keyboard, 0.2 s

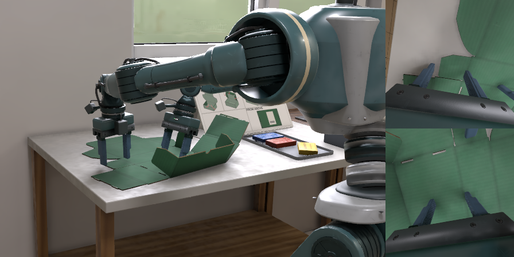R -45 447 1509, -22 95 -22, -70 0 71, 70. L -206 439 1444, 4 100 5, 71 -6 70, 70. Base. Camera 465, 1 23 97, 100 -3 0

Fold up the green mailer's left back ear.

L> a1 f11
